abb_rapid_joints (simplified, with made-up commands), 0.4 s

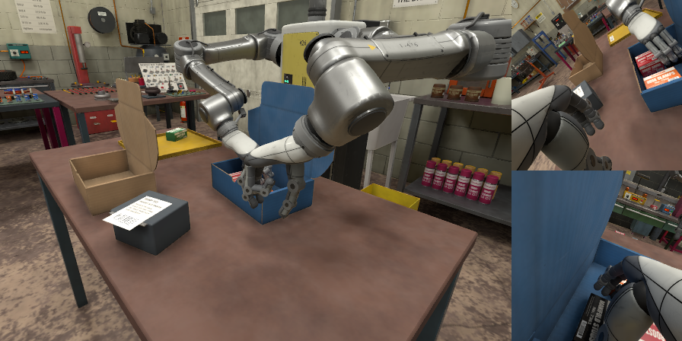R joints 86 14 -94 99 103 -29 -5, 405 235 39, -30 2 -95, -14 99 7, 83, tips 10 1 134, 25 100 135, 7 100 135, -12 100 132. L joints 24 89 -27 89 127 -64 -64, 547 548 132, 4 -8 -100, -50 86 -9, 40, tips 14 -23 134, 26 -78 135, 6 -79 135, -11 -43 71. Torso joints 700. Base. Camera 782 943 383, -43 -82 -38, -89 46 1
T_ROB_R: MoveAbsJ [85.7,14.0,-93.9,98.7,102.7,-28.8,-4.7], v10, fine, tool0;
T_ROB_R: g_MoveTo 83.5;
T_ROB_R: Set_thumb [10.4,0.5,133.5];
T_ROB_R: Set_index [24.7,100.4,135.2];
T_ROB_R: Set_middle [6.7,99.9,135.4];
T_ROB_R: Set_ring [-11.5,100.2,131.6];
T_ROB_L: MoveAbsJ [24.4,88.8,-27.0,88.8,127.4,-63.6,-63.6], v10, fine, tool0;
T_ROB_L: g_MoveTo 39.7;
T_ROB_L: Set_thumb [14.0,-22.8,134.1];
T_ROB_L: Set_index [25.8,-78.5,135.2];
T_ROB_L: Set_middle [6.4,-78.8,135.1];
T_ROB_L: Set_ring [-10.7,-43.2,71.1];
Set_torso [699.8];
Set_base [0.0,0.0,0.0];

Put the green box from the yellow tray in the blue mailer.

T_ROB_R: MoveAbsJ [91.3,17.3,-89.6,103.0,106.3,-31.7,-1.8], v200, fine, tool0;
T_ROB_R: g_MoveTo 82.3;
T_ROB_R: Set_thumb [10.5,1.8,133.5];
T_ROB_R: Set_index [24.7,101.0,135.2];
T_ROB_R: Set_middle [6.6,100.2,135.4];
T_ROB_R: Set_ring [-11.5,100.0,131.5];
T_ROB_L: MoveAbsJ [24.3,88.7,-27.1,88.7,127.3,-63.5,-63.7], v10, fine, tool0;
T_ROB_L: g_MoveTo 39.3;
T_ROB_L: Set_thumb [13.9,-22.0,133.9];
T_ROB_L: Set_index [26.0,-77.7,135.0];
T_ROB_L: Set_ring [-10.7,-43.2,71.2];
Set_torso [701.2];
